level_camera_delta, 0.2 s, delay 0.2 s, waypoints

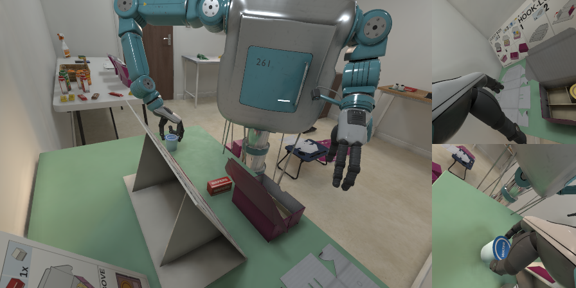R -142 412 711, -1 99 -11, 100 1 0, 31, tips 15 15 124, 15 79 125, 7 44 68. L 302 253 363, 3 99 -10, 33 8 94, 96, tips 15 12 123, 21 -106 124, 4 -106 125. Base. Camera 465, 5 51 86, 99 -10 0

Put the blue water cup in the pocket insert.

R503471497501500500485t500507499i501491499m500500496 L500500500 B500500500
